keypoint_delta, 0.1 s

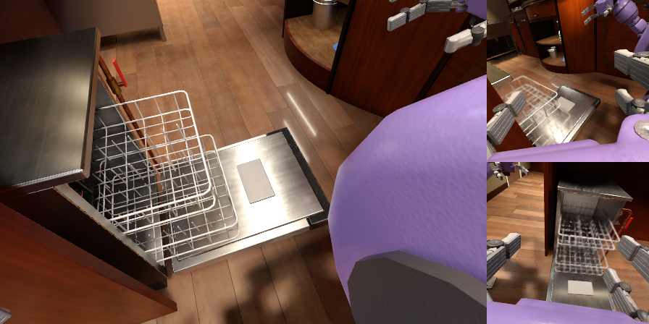R 269 213 419, -92 32 -24, -23 6 97, 128. L -175 256 -4, 50 14 85, 87 -6 -50, 128. Camera 1011, -4 80 59, 100 4 0

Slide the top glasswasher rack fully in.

R500500500491503539509497461
